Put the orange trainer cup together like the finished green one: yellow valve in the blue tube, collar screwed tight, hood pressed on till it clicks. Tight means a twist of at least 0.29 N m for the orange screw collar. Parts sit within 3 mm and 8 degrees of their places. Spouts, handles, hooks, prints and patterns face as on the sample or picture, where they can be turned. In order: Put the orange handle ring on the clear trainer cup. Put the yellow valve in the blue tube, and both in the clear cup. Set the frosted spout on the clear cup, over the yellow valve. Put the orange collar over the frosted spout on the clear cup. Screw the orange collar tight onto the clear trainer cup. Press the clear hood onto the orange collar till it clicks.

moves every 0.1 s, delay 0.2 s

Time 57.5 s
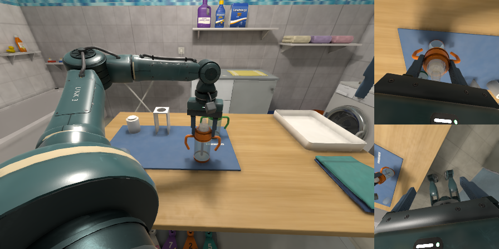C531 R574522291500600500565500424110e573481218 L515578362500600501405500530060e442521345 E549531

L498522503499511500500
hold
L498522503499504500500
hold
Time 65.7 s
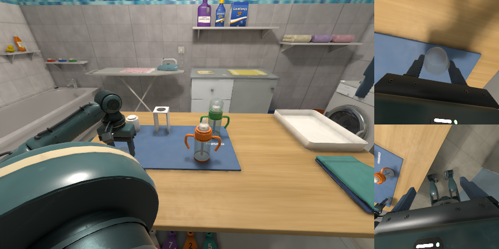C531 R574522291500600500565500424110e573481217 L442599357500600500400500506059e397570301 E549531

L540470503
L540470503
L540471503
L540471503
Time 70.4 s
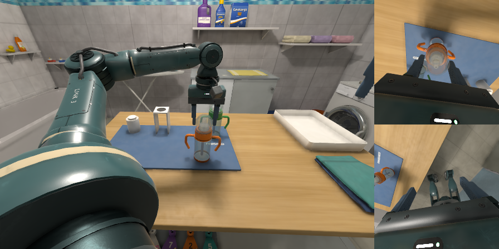C531 R574521291500600500565500424110e573481218 L515567362500600501400500506059e443522345 E549531

hold
L500497500
hold
hold
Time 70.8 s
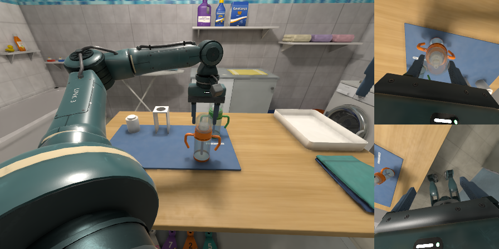C531 R574521291500600500565500424110e572481217 L515566361499600500400499506059e443521344 E549531

hold
hold
L500502500500496500500
L500504500500492500500
hold
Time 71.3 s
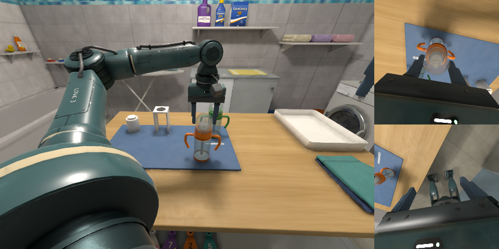C531 R574521291500600500565500424110e572481217 L515566361500600500400500505059e443521344 E549531

hold
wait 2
L500501500500499500516
hold
hold
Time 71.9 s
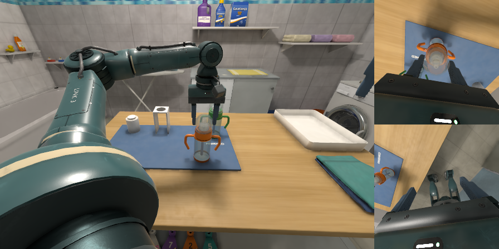C531 R574521291500600500565500424110e572481217 L515567361500600500400500499059e443521344 E549531

hold
hold
hold
L500489500e501501501
L500476500e503494499
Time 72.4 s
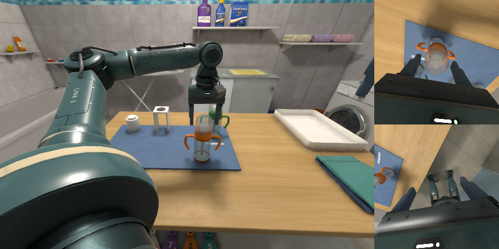C531 R574521291500600500565500424110e572481217 L515567361500600500400500498075e443521344 E549531

L499467498e503489497
L497462494
L492466486
L488472478
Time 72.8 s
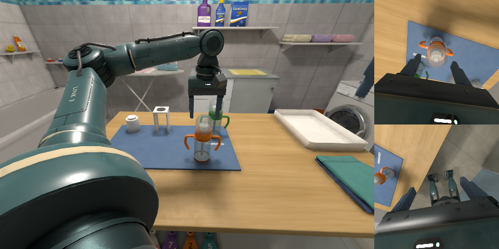C531 R574521291500600500565500424110e572481217 L515558361500600500400500498075e443519344 E549531

L488480478
L490487482e491493493
L494494490
hold
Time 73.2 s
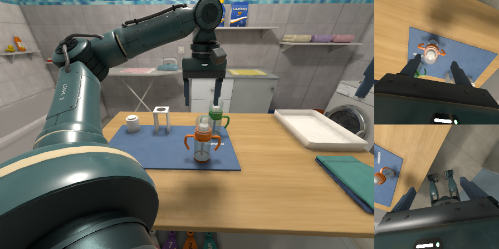C531 R574521291500600500565500424110e572481217 L511545353500600500400500498075e441516341 E549531

L500500500
hold
hold
hold
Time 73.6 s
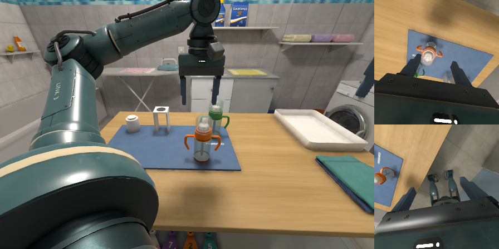C531 R574521291500600500565500424110e572481217 L509544350500600500400500498075e439514340 E549531

hold
hold
hold
hold
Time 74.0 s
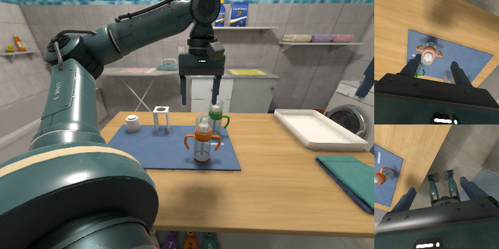C531 R574521291500600500565500424110e572481217 L509544350500600500400500498075e439514340 E549531

hold
hold
hold
hold
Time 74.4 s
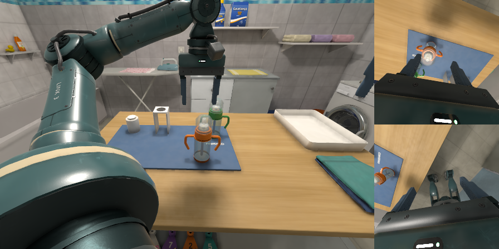C531 R574521291500600500565500424110e572481217 L509544350500600500400500498075e439514340 E549531

done
